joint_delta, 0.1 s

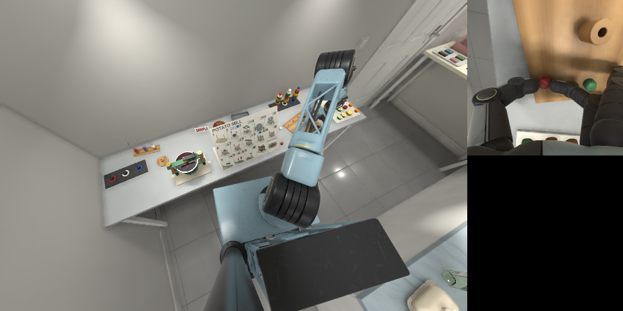R joints 35 71 -23 74 37 41 -90, 593 -591 16, 3 1 -100, 95 32 3, 16, tips 0 -22 157, 30 117 164, 0 17 159, -30 116 164. Torso joints 702. Base. Camera 2 189 983, 44 -10 -89, -22 -97 0

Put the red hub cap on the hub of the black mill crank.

R498491499506497503501485t500502499i500496503m500497499r500492505 B500500500
